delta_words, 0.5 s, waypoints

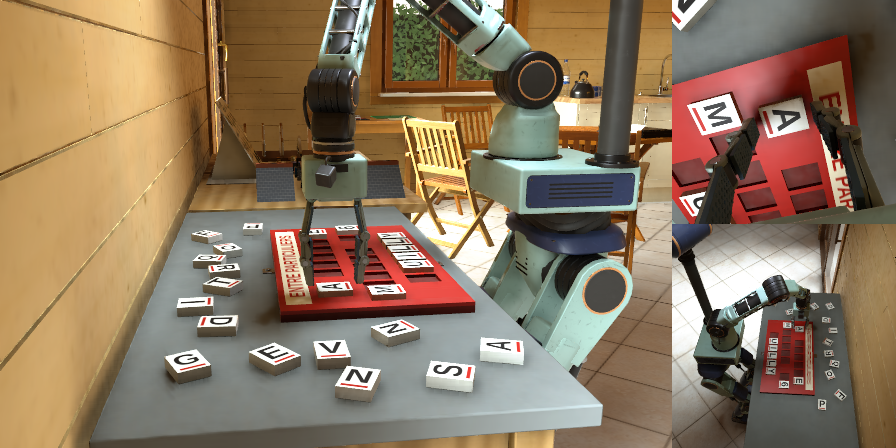R -4 315 1003, 0 100 1, -99 0 -13, 66. Base. Camera 359, 0 23 97, 100 0 0

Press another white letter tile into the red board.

R left 47 up 11 near 139 cw 33 B500500500
